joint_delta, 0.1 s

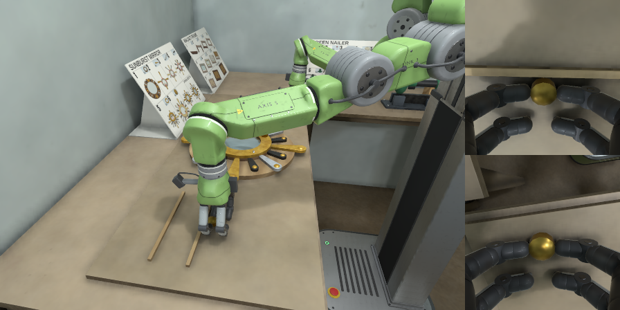R joints 40 -15 32 87 139 124 14, 363 -418 821, 7 0 -100, 12 99 1, 22, tips 18 -19 130, 18 19 129, -18 17 129, -18 -17 129. L joints 23 15 49 18 31 -104 100, 534 397 821, -7 0 -100, 0 -100 0, 23, tips 18 20 130, 18 -19 130, -18 -18 130, -18 17 130. Torso joints 765. Base. Camera 420 865 1304, 15 -84 -52, -98 -17 0

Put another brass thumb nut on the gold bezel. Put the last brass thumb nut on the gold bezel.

R500499501500498501498483t500514492i500479487m500480487r500520488 L500498502501501499500492t500497498i500509496m500509497r500491497 B500500500
